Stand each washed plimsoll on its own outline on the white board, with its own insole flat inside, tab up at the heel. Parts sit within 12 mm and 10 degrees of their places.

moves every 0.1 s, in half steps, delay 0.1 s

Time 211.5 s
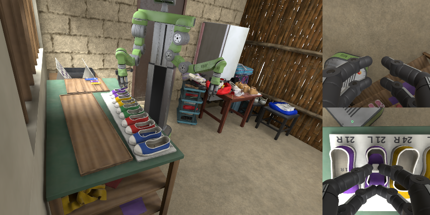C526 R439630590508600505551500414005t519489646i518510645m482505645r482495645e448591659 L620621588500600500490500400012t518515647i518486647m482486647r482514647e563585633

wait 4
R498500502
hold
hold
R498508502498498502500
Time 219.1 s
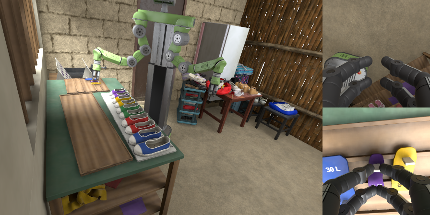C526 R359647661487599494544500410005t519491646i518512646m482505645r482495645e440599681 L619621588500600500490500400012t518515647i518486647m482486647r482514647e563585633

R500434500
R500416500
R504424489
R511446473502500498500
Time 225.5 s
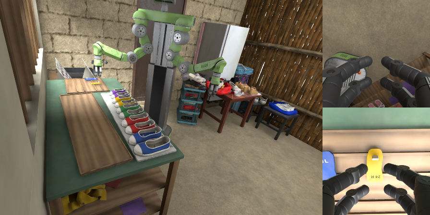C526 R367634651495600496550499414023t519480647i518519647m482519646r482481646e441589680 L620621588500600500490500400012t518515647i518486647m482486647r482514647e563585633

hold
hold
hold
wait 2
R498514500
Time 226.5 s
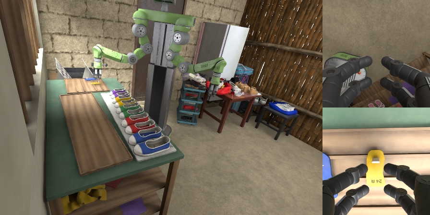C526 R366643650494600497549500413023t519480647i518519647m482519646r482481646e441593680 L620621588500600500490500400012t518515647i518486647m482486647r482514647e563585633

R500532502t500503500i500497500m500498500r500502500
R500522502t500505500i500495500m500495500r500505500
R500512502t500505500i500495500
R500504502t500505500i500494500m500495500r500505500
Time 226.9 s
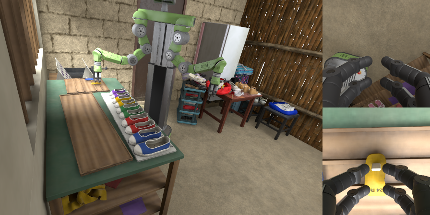C526 R366648650494600497549500413016t519484647i518516647m482517646r482483646e441595680 L620621588500600500490500400012t518515647i518486647m482486647r482514647e563585633

Rt500505500i500494500m500495500r500505500
Rt500503500i500497500m500495500r500505500
Rt500500499i500500499m500495500r500505500
Rt500500499m500495500r500505500
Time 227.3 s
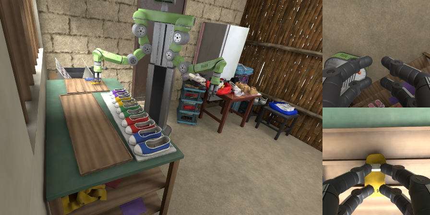C526 R366648651494600497549500413011t519486647i518514647m482511647r482489647e442595680 L620621588500600500490500400012t518515647i518486647m482486647r482514647e563585633

Rm500495500r500505500
Rm500495500r500505500
Rt500504499i500493498m500496498r500505498
Rt500510496i500485494m500488493r500512493
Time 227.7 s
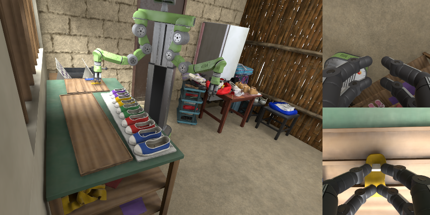C526 R366648651494600497549500413011t519486647i518514647m482507647r482493647e442595680 L620621588500600500490500400012t518515647i518486647m482486647r482514647e563585633

Rt500515493i500477489m500480488r500520488
Rt500516492i500478489m500480488r500520488
Rm500480489
R500496500t500515493i500479490
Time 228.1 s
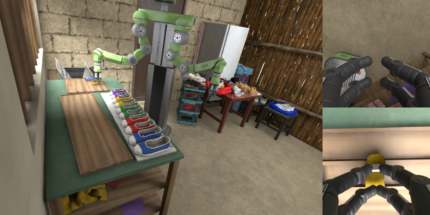C526 R366648651494600497549500413006t519489645i518511646m482505645r482495645e442595680 L620621588500600500490500400012t518515647i518486647m482486647r482514647e563585633

R500480500
R500458502
R498430502
R502414500
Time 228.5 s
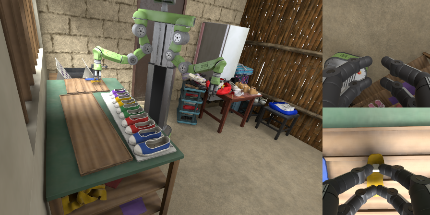C526 R366642650494600497549500413005t519489645i518511645m482505645r482495645e441593680 L619621588501600500490500400012t518515647i518486647m482486647r482514647e563585633

R508422490500502498500
R518444478
R537472458501500496500
R553490437503500495500
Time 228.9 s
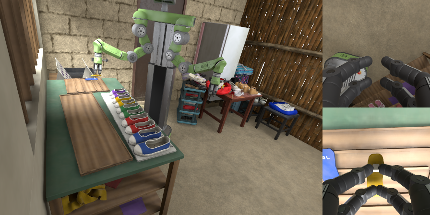C526 R371627645495600497549500413005t519489645i518511645m482505645r482495645e441587678 L620621588501600500490500400012t518515647i518486647m482486647r482514647e563585633

R570498419503500495500
R581500411503500493500
R586502408503500493500
R587500410501500494500
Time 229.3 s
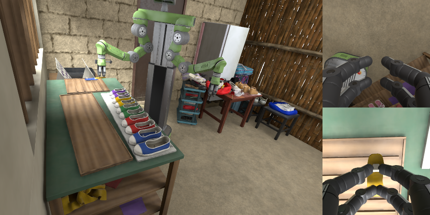C526 R387627627498600500549501413005t519489645i518510645m482505645r482495645e443587676 L620621588501600500490500400012t518515647i518486647m482486647r482514647e563585633

R589500412500500492500e504492477
R589500412500500492500
R591500413501500494500
R592500415501500494500
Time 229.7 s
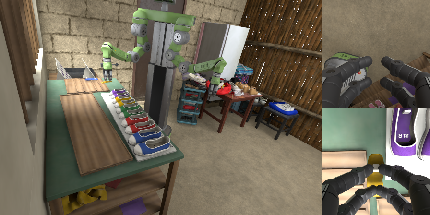C526 R407627607502600502549501413005t519489645i518510645m482505645r482495645e444586669 L620621588501600500490500400012t518515647i518486647m482486647r482514647e563585633

R594502417502500491500
R596504418502500491500
R597504420501500494500
R597502424501500494500
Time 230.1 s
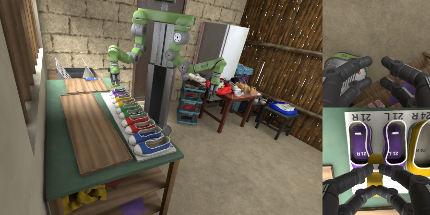C526 R427628589506600505549501413005t519489645i518510645m482505645r482495645e445586658 L620621587501600500490500400012t518515647i518486647m482486647r482514647e563585633

R589502432500500492500
R577504443
R554504461499502496500
R532502477499502496500
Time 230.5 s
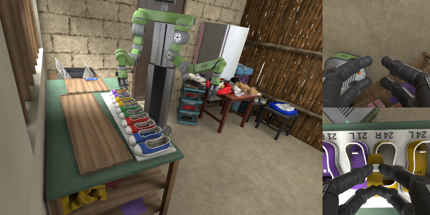C526 R443629578509599506549501413005t519489645i518511645m482505645r482495645e447587649 L620621587500600500490500400012t518515647i518486647m482486647r482514647e563585633

R515500491
hold
hold
hold
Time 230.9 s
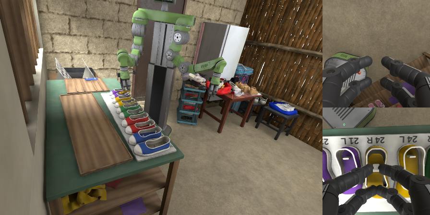C526 R446629576510599506548500412005t519489645i518510645m482505645r482495645e448587646 L620621588500600500490500400012t518515647i518486647m482486647r482514647e563585634

hold
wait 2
R496498503
hold
hold
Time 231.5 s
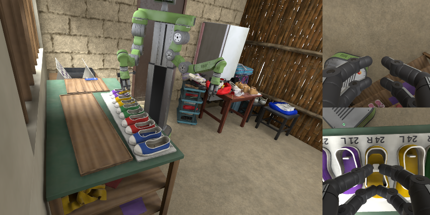C526 R446629575511599506548500412005t519489645i518510645m482505645r482495645e448587646 L620621588500600500490500400012t518515647i518486647m482486647r482514647e563585633

hold
R500508502
R500518500
R500528500
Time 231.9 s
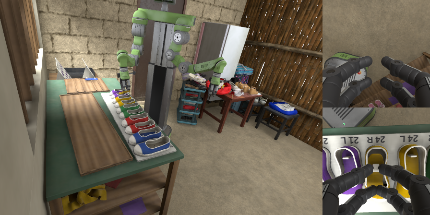C526 R446630575511599506548500412005t519489645i518510645m482505645r482495645e448588646 L620621588500600500490500400012t518515647i518486647m482486647r482514647e563585633

R498532502498498500500
R499534504
R498532502
R498528502
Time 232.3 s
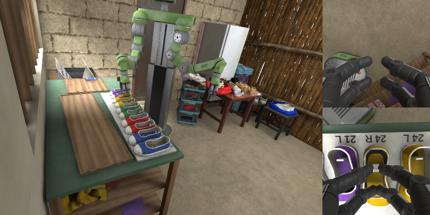C526 R446638575510599506549500413005t519489645i518510645m482505645r482495645e448592647 L620621587500600500490500400012t518515647i518486647m482486647r482514647e563585633

R500524502t500510495i500485493m500485492r500515492
R501518504498500502500t500504499i500495498m500495498r500505498
R501510504497500505500t500499500i500501500m500501500r500499500
R501504504497500505500t500499500i500501500m500501500r500499500
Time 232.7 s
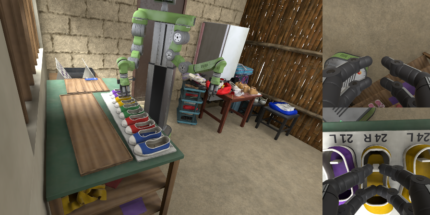C526 R446643575509600505549500413007t519488646i518512646m482506646r482494646e449595648 L620621587500600500490500400012t518515647i518486647m482486647r482514647e563585633

Rt500498500i500501500m500501500r500499500
Rt500498500i500502500m500502500r500498500
Rt500498500
hold
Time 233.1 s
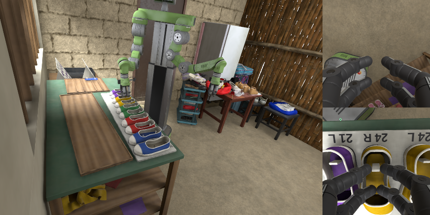C526 R446643575508600504549500413012t519486646i518514646m482508646r482492646e449595648 L620621588500600500490500400012t518515647i518486647m482486647r482514647e563585633

Ri500501500m500504500r500496500
Rm500506500r500494500
Rm500506501r500494501
R498496502t500499501i500501501r500495501
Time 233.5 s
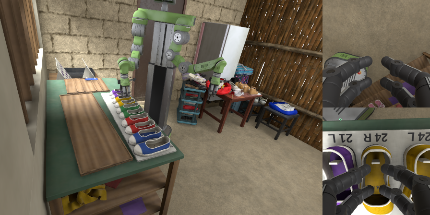C526 R446643575508600504549500413014t519485646i518515646m482513646r482488646e449595648 L620621588500600500490500400012t518515647i518486647m482486647r482514647e563585633

R498478502498500502500
R499460504t500497500i500504500m500504500r500496500
R492450510497492505500t500496500m500504500r500496500
R479452520497482507500t500497500i500503500
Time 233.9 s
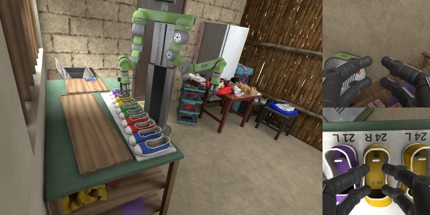C526 R446637576506600503549499413018t519483647i518517646m482517646r482483646e449594648 L620621587500600500490500400012t518515647i518486647m482486647r482514647e563585633

R459470539497466507500m500502500
R439490554497448505500
R424500570497434505500
R413500578496426503500
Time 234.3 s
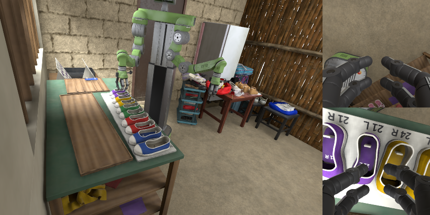C526 R436632585501600501573499432022t519481647i518519647m482519647r482481647e448591655 L620621588500600500490500400012t518515647i518486647m482486647r482514647e563585633

R410500580498424502500
R410500580498422502500
R410500580498422502500
R410500580498422502500
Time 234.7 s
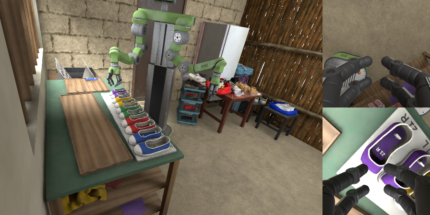C526 R414632604501600498599499489022t519481647i518519647m482519647r482481647e447589671 L620621588500600500490500400012t518515647i518486647m482486647r482514647e563585633

R410500580496422501500
R408502583496422501500
R408502583496422501500
R408500581498422500500
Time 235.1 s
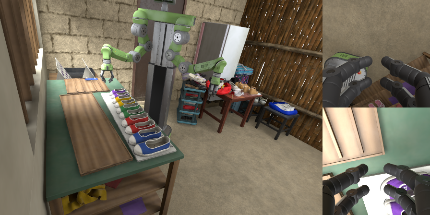C526 R397632619502600496592499539022t519481647i518519647m482519647r482481647e447586677 L620621588500600500490500400012t518515647i518486647m482486647r482514647e563585633

R408500581498420498500
R408500581498420498500e460484493
R408500581498422498500e451488491
R407502579500422498500
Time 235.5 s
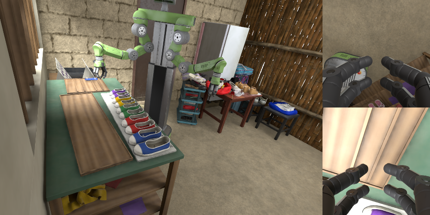C526 R378632636507600496555500583022t519481647i518519647m482519647r482481647e441582677 L620621588500600500490500400012t518515647i518486647m482486647r482514647e563585633

R409502579500422498500
R410504580500422498500
R408504581499422496500
R409506579501422496500
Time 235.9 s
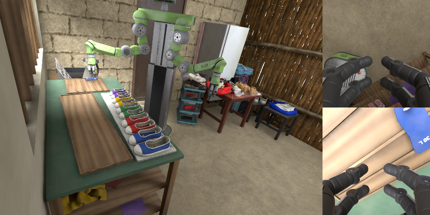C526 R359633653511599500501500600022t519481647i518519647m482519647r482481647e427576675 L620621588500600500490500400012t518515647i518486647m482486647r482514647e563585633

R416504571502428498500
R430504560502440500500
R449504542500458502500
R470504526500474502500
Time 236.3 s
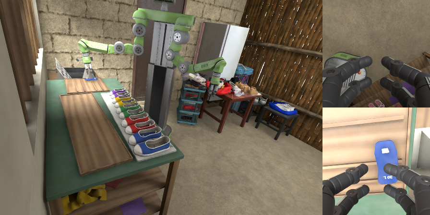C526 R342634667513599506454500589022t519481647i518519647m482519647r482481647e411570676 L619621588500600500490500400012t518515647i518486647m482486647r482514647e563585633

R486500513500486502500
R497498505
hold
hold
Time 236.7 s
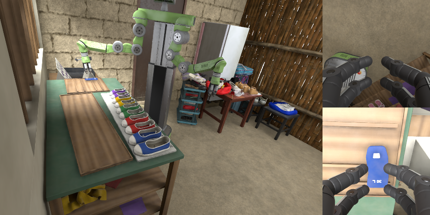C526 R340635669512599507446500584022t519481647i518519647m482519647r482481647e408569677 L619621588501600500490500400012t518515647i518486647m482486647r482514647e563585633

hold
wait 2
R502498500
hold
R502500502
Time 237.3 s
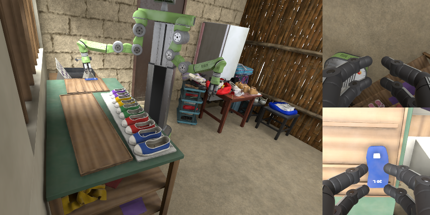C526 R340634669512599507446500584022t519481647i518519647m482519647r482481647e408569677 L619621588501600500490500400012t518515647i518486647m482486647r482514647e563585633

hold
hold
R501512504e498516500
R501526506e498522500
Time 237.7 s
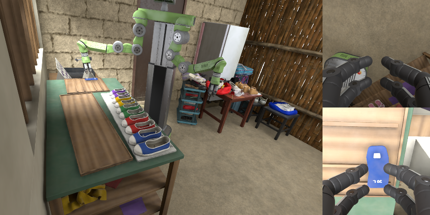C526 R340635669511599507447500584022t519481647i518519647m482519647r482481647e409569677 L619621588501600500490500400012t518515647i518486647m482486647r482514647e563585633

R503540506
R501544506500502500500
R501542506
R500532502500500500500t500503500i500497500m500497500r500503500
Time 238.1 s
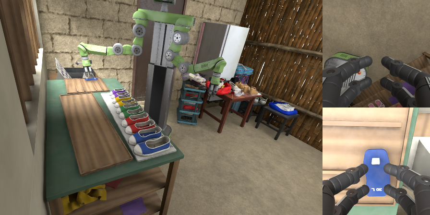C526 R340644670512599508447500585022t519481647i518519647m482519647r482481647e408574677 L619621588501600500490500400012t518515647i518486647m482486647r482514647e563585633

R502522502t500505500i500495500m500495500r500505500
R502512502t500505500i500495500
R500504502t500505500i500495500m500495500r500505500
Rt500505500i500495500m500495500r500505500
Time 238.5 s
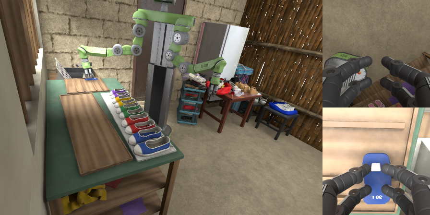C526 R340648670512599508447500585013t519486647i518515647m482515647r482485647e408576677 L619621588501600500490500400012t518515647i518486647m482486647r482514647e563585633

Rt500501500i500499500m500495500r500505500
Rm500495500r500505500
Rm500495500r500505500
Rm500495500r500505500
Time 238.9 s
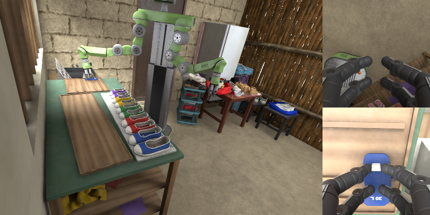C526 R340648670512599508447500585012t519486647i518515647m482509647r482491647e408576677 L619621588501600500490500400012t518515647i518486647m482486647r482514647e563585633

Rt500502499i500497499m500499499r500501499
Rt500508497i500488496m500492496r500509496
Rt500514494i500480491m500484491r500517491
Rt500517492i500476488m500479488r500521488
